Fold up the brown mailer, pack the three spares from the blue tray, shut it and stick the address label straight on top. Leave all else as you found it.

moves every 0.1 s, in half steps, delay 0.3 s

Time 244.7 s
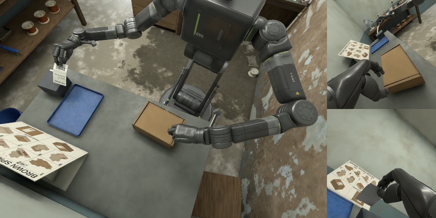C566 R374682395472542414487409460000t515542623i523553625m506553624r490542556l478542551e462682464 L525687304486599504594514469042t515481625i524425625m506424625r490460566l479461560e629641312

hold
hold
Re498496508
Re496492517
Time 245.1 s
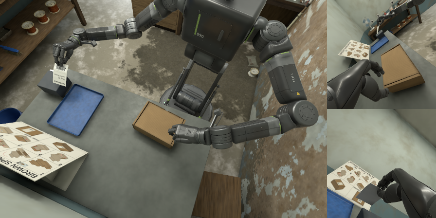C566 R374682395472542414487409460000t515542624i523553625m506553624r490543556l478542551e462682464 L525687304487599504594514469042t515481625i524425625m506424625r490460566l479461560e629641311

R503498501e496490519
R524496490500496500500e508504516
R553490472502490499500
R580486458504486500500
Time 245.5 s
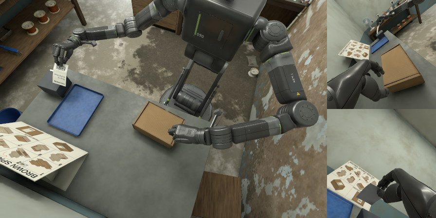C566 R374682395472542414487409460000t515542624i523553625m506553624r490543556l478542551e462681465 L525687304487599504594514469042t515481625i524425625m506424625r490460566l479461560e629641311

R593484449503482501500
R597486447503482501500
R598484446503482501500e525512522
R599486448504480500500
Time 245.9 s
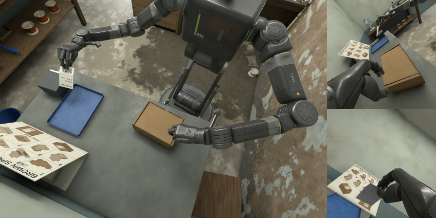C566 R386680389478544413489410457000t515542624i523553625m506553624r490543556l478542551e466684469 L525687304487599504594514469042t515481625i524425625m506424625r490460566l479461560e629641311

R599486448503480498500
R602490448502486499500
R603492450m500495497e533516515
R606494451e535514518
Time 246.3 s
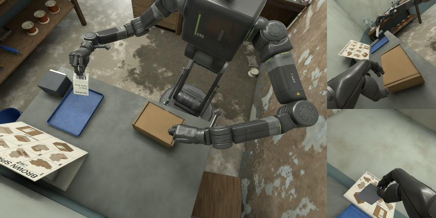C566 R406678378490546412495411454000t515542624i523553625m506553624r490543556l478542551e471687474 L525687304487599504594514469042t515481625i524425625m506424625r490460566l479461560e629641311

R605496453
R606498455
R604498454
R605498453e509502511
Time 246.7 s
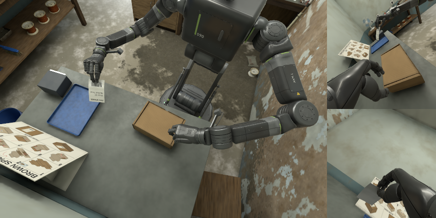C566 R427677367494547412497412453000t515541624i523553625m506553624r490543556l478542551e477690477 L525687304486599504594514469042t515481625i524425625m506424625r490460566l479461560e629641311

R604498454e495492510
R599502455500504500500e469476515
R593502456498512501500e435454510
R592502459496518500500e423452489
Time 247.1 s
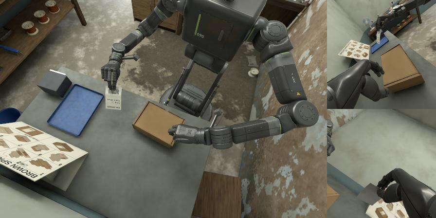C566 R449677357493547412497412453000t515541624i523553625m506553624r490543556l478542551e483692479 L526687304486599504594514469042t515481625i524425625m506424625r490460566l479461560e629641311

R594506458496528500500e459490457
R600514457497534499500e522544430
R607516452498538501500e581582414
R609514451497536502500e618590410
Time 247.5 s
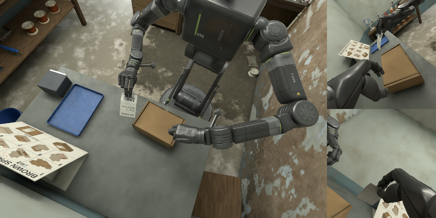C566 R468677348485545412493411456000t515541624i523553625m506553624r490543556l478542551e472684480 L526687304486599504594514469042t515481625i524425625m506424625r490460566l479461560e629641311

R599516455497532502500e624572418
R587520462498522501500
R570524473500512500500
R550526485
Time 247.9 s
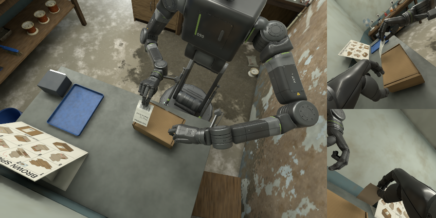C566 R488681339462543418483410461000t515541624i523553625m506553624r490543556l478542551e484697464 L526687304486599504594514469042t515481625i524425625m506424625r490460566l479461560e629641311

R526526500
R510524508
R503524512
R502524511i499496499
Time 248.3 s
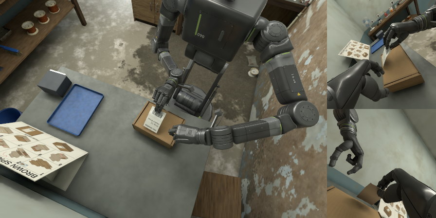C566 R501686334456542421480409463000t515541624i523553625m506553624r490543556l478542551e501704454 L526687304486599505594514469042t515481625i524425625m506424625r490460566l479461560e629641311

R504524510
R503522508
R503520508
R503520508
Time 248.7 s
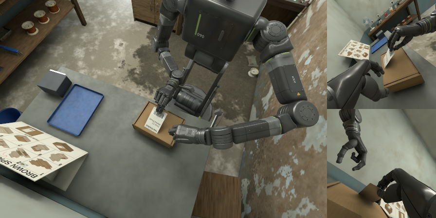C566 R503691336456542421480409463000t515541624i523553625m506553624r490543556l478542551e502704457 L526687304486599504594514469042t515481625i524425625m506424625r490460566l479461560e629641311

R503518508
R501516506
R501514506
R500514504
